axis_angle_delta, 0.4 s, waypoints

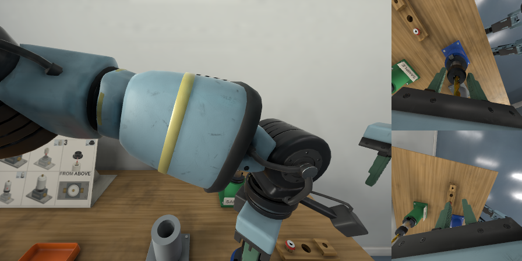R 421 -396 273, 0 -1 -100, -90 -43 1, 26. L 357 -111 186, -1 -1 -100, -75 66 0, 49. Head 0 22. Camera 211 0 480, 93 0 -37, 0 -100 0

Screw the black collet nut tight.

right position: 0.0 0.0 0.0
left position: 0.0 0.0 0.0; rotation: -0.05 -0.07 -1.00 0.3; gripper: 3.1
head: 0.0 -0.1
